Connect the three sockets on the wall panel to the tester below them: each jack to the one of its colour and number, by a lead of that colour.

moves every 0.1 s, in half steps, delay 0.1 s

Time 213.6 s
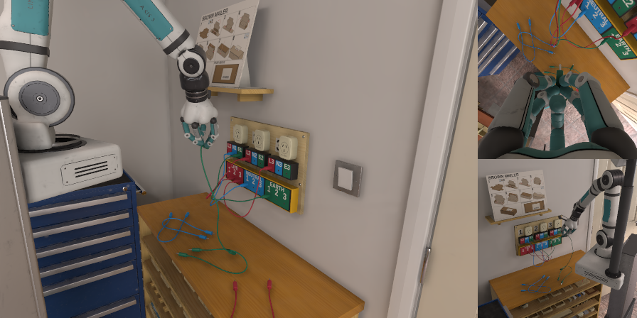C515 R472544474506593537544531416017t500482647i518494646m509506644r512483593l497497641e398422413

R510416501504496500500
R520418497504496500500
R535424490508496499500
R549434481510498499500
R560448472512498499500
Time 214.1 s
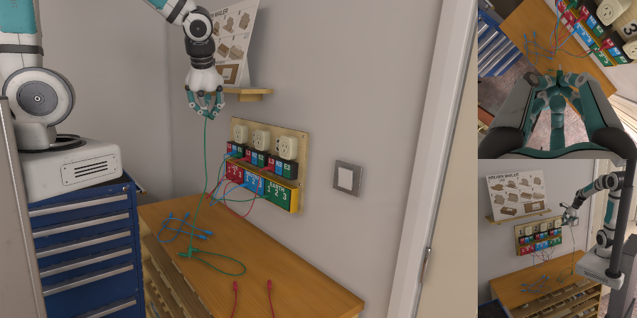C515 R478524473505591542547535419017t500482647i518494646m509506644r512483593l497497641e391422410

R568460468512498499500
R570472466514500499500
R564482468514500497500
R552488473512498495500
R539490478508498496500
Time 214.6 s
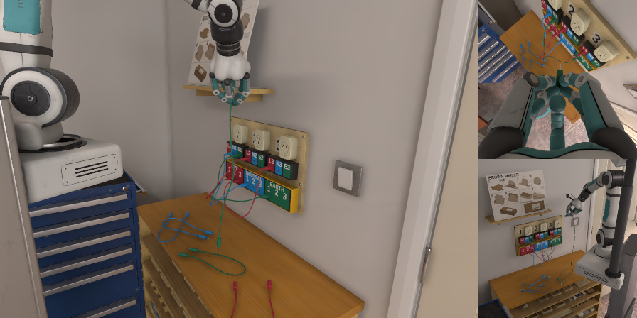C515 R496515465506585553548544424017t500482647i518494646m509506644r512483593l497497641e399422413

R523492487506500498500
R513496491504500498500
R508496496502500498500
R508496496
R504498496
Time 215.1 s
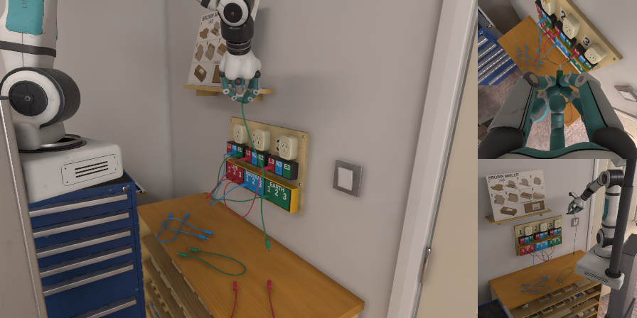C515 R501513462507582557550546427017t500482647i518494646m509506644r512483593l497497641e404423413

hold
hold
hold
hold
hold
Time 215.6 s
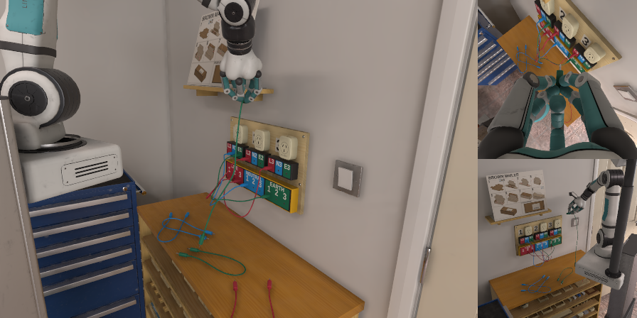C515 R502513462507582557550546427017t500482647i518494646m509506644r512483593l497497641e404423413

hold
hold
hold
hold
hold
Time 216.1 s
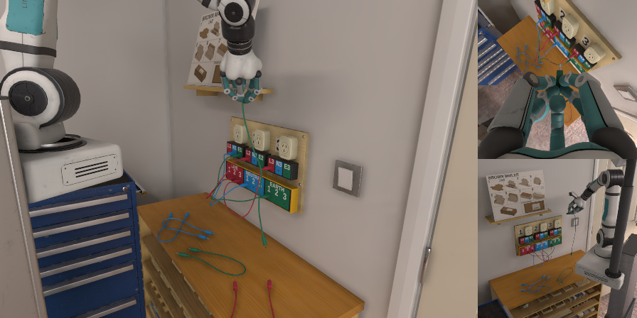C515 R502513462507582557550546427017t500482647i518494646m509506644r512483593l497497641e404423413

hold
hold
hold
hold
hold
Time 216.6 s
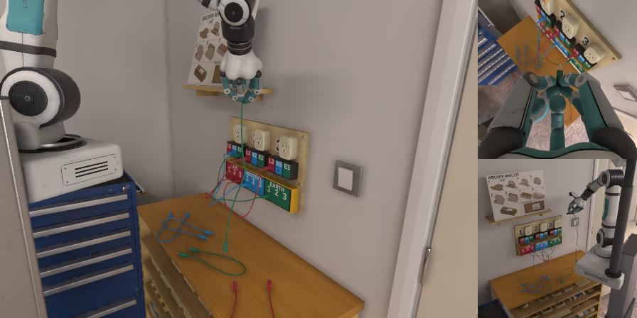C515 R502513462507582557550546427017t500482647i518494646m509506644r512483593l497497641e404423413

hold
hold
hold
hold
hold
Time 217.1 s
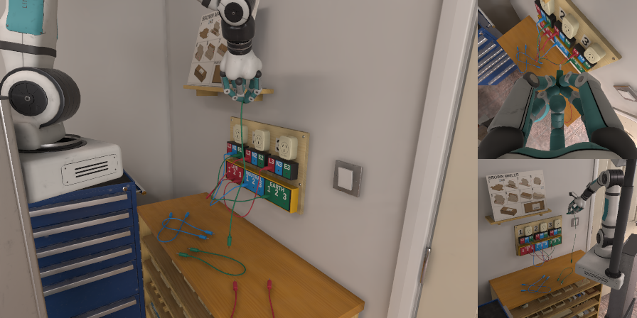C515 R502513462507582557550546427017t500482647i518494646m509506644r512483593l497497641e404423413

hold
hold
hold
hold
hold
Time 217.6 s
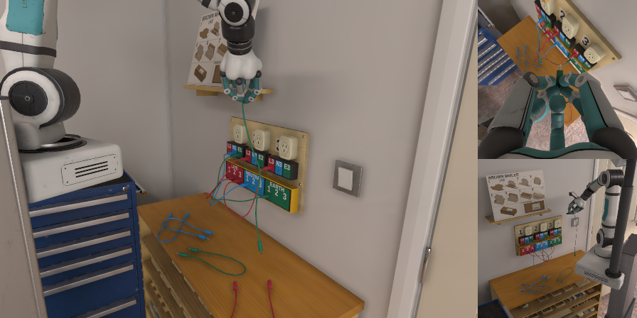C515 R502513462507582557550546427017t500482647i518494646m509506644r512483593l497497641e404423413

hold
hold
hold
hold
hold
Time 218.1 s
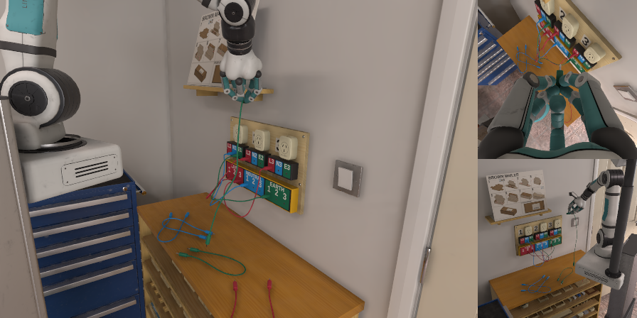C515 R502513462507582557550546427017t500482647i518494646m509506644r512483593l497497641e404423413

hold
hold
hold
hold
hold
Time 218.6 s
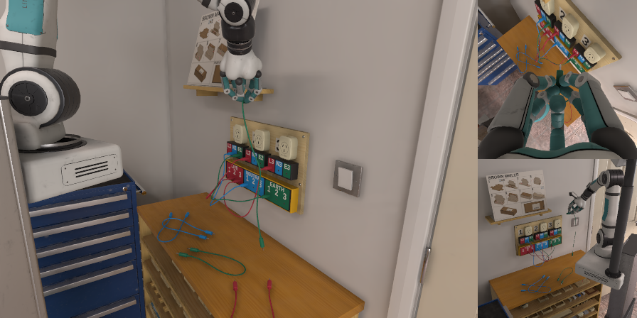C515 R502513462507582557550546427017t500482647i518494646m509506644r512483593l497497641e404423413

hold
hold
hold
hold
hold
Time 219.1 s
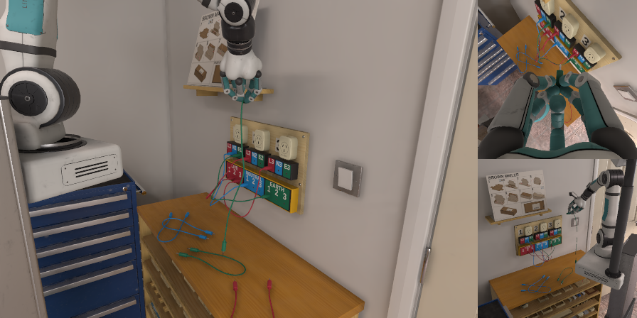C515 R502513462507582557550546427017t500482647i518494646m509506644r512483593l497497641e404423413

hold
hold
hold
hold
hold
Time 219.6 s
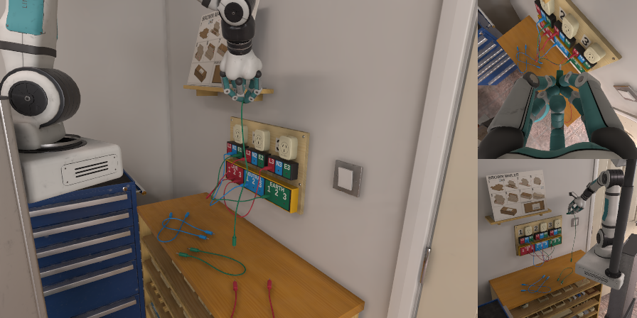C515 R502513462507582557550546427017t500482647i518494646m509506644r512483593l497497641e404423413

hold
hold
hold
hold
hold
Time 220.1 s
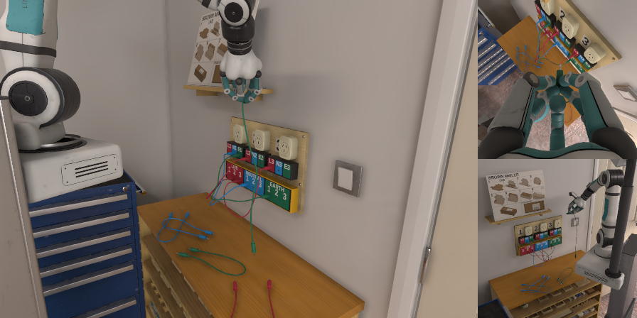C515 R502513462507582557550546427017t500482647i518494646m509506644r512483593l497497641e404423413

hold
hold
hold
hold
hold
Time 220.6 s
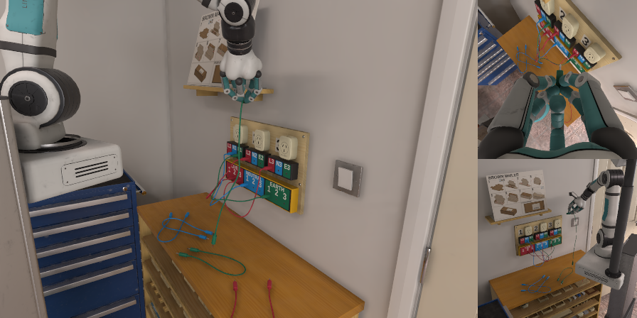C515 R502513462507582557550546427017t500482647i518494646m509506644r512483593l497497641e404423413

hold
hold
hold
hold
hold
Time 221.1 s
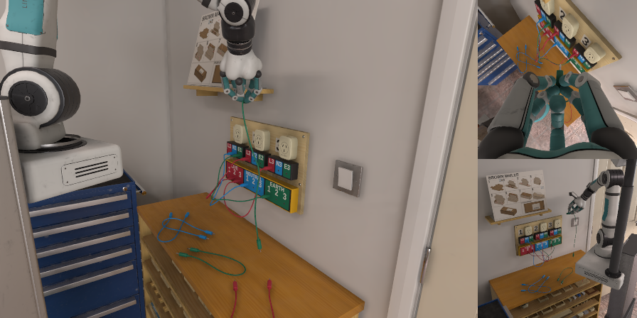C515 R502513462507582557550546427017t500482647i518494646m509506644r512483593l497497641e404423413

hold
hold
hold
hold
hold
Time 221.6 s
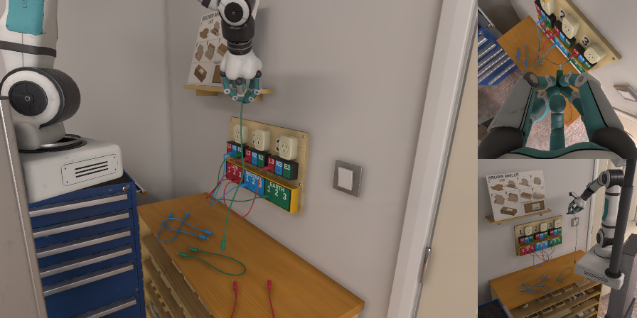C515 R502513462507582557550546427017t500482647i518494646m509506644r512483593l497497641e404423413

hold
hold
hold
hold
hold
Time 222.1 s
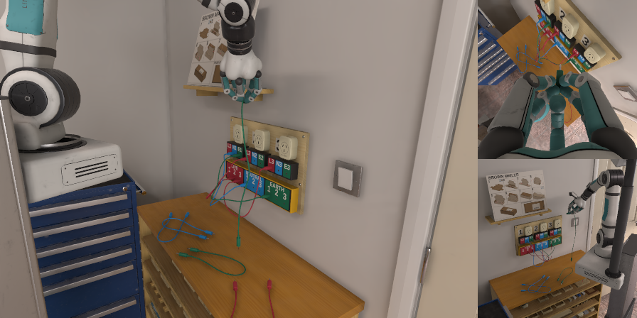C515 R502513462507582557550546427017t500482647i518494646m509506644r512483593l497497641e404423413

hold
hold
hold
hold
hold
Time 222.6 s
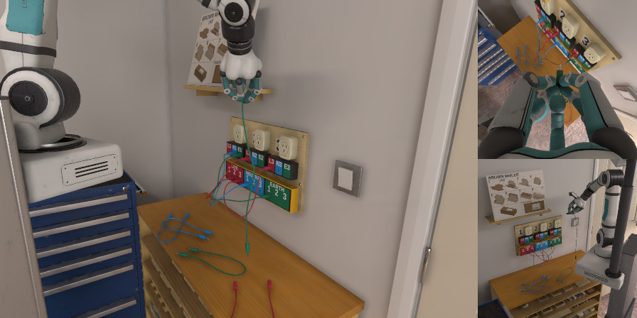C515 R502513462507582557550546427017t500482647i518494646m509506644r512483593l497497641e404423413

hold
hold
hold
hold
hold
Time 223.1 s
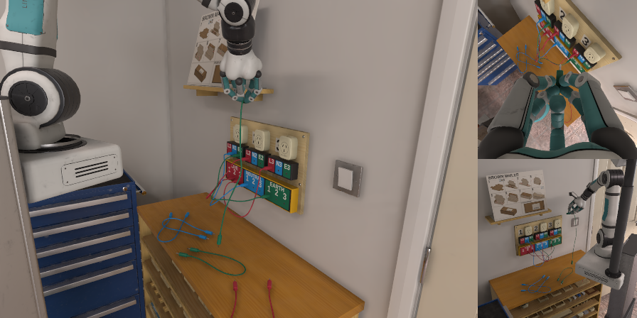C515 R502513462507582557550546427017t500482647i518494646m509506644r512483593l497497641e404423413

hold
hold
hold
hold
hold
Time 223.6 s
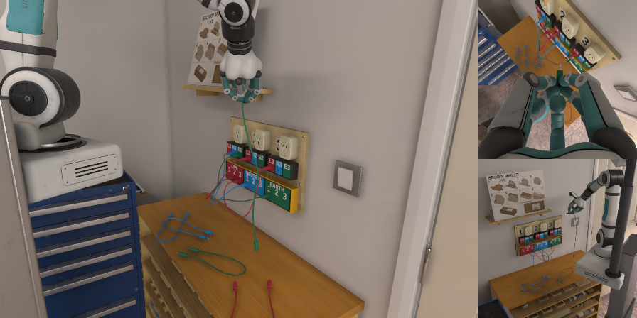C515 R502513462507582557550546427017t500482647i518494646m509506644r512483593l497497641e404423413

hold
hold
hold
hold
hold
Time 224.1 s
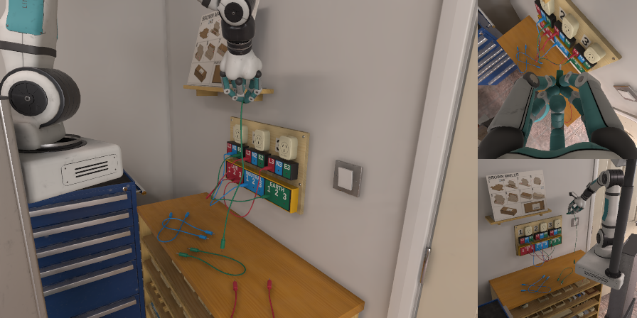C515 R502513462507582557550546427017t500482647i518494646m509506644r512483593l497497641e404423413

hold
hold
hold
hold
hold
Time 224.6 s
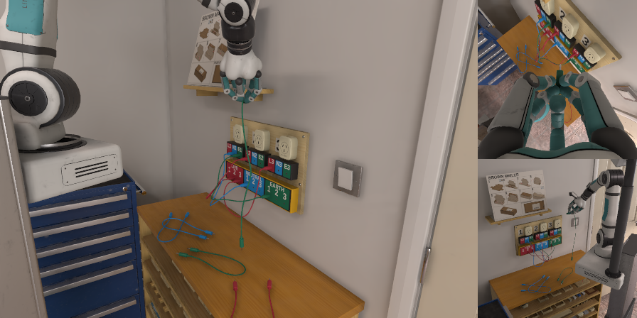C515 R502513462507582557550546427017t500482647i518494646m509506644r512483593l497497641e404423413

hold
hold
hold
hold
hold
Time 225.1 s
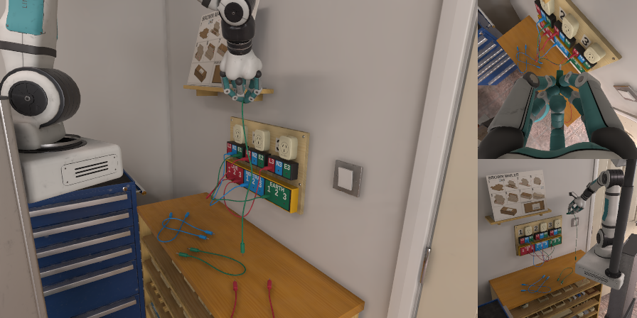C515 R502513462507582557550546427017t500482647i518494646m509506644r512483593l497497641e404423413

hold
hold
hold
hold
hold
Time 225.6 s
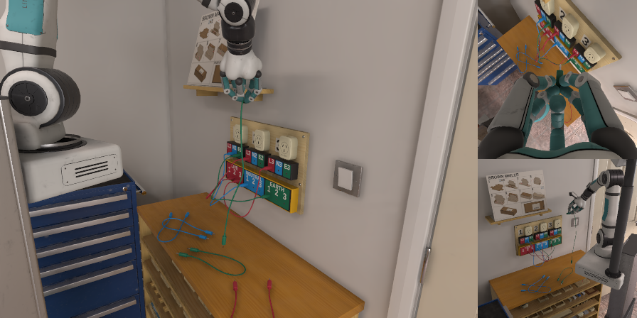C515 R502513462507582557550546427017t500482647i518494646m509506644r512483593l497497641e404423413

hold
hold
hold
hold
hold
